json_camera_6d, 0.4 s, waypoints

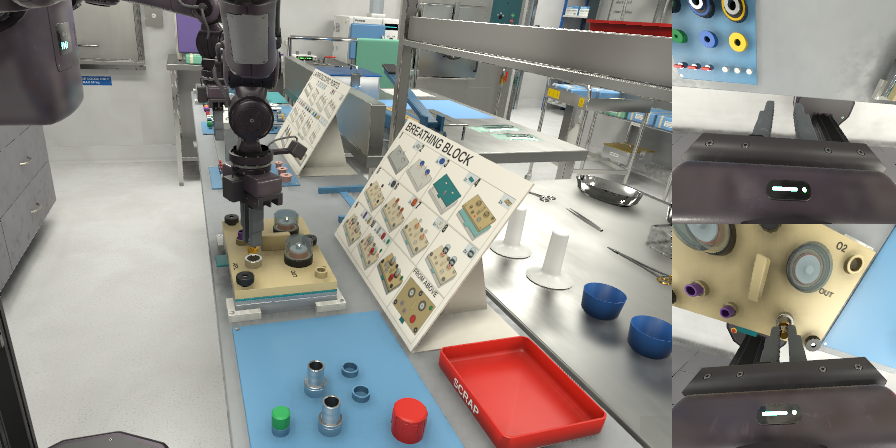R -143 22 841, -6 91 41, 66 34 -67, 11. L -288 -222 1210, -5 91 40, 28 40 -87, 27. Base. Camera 1321, 6 -91 -40
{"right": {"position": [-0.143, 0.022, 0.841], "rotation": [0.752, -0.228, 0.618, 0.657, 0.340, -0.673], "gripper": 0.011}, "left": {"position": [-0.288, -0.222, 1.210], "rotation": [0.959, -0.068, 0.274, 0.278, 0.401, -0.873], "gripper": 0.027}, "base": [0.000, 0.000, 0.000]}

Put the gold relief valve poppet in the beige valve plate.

{"right": {"position": [-0.141, 0.022, 0.841], "rotation": [0.753, -0.227, 0.618, 0.656, 0.340, -0.674], "gripper": 0.000}, "left": {"position": [-0.287, -0.222, 1.210], "rotation": [0.959, -0.067, 0.275, 0.278, 0.401, -0.873], "gripper": 0.027}, "base": [0.000, 0.000, 0.000]}
